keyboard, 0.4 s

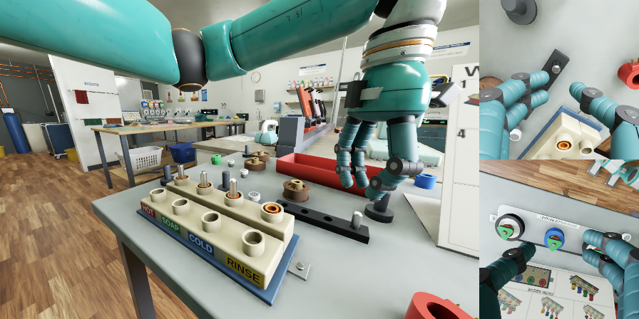R 384 -56 -133, 1 100 1, -96 0 27, 49, tips 0 -34 146, 12 33 147, -12 33 147. L 177 95 208, 0 100 -1, -6 -1 -100, 21, tips 0 20 145, 12 -19 147, -12 -19 146. Base. Camera 186, 0 28 96, 100 0 0

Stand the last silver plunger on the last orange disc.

L> d4 f8
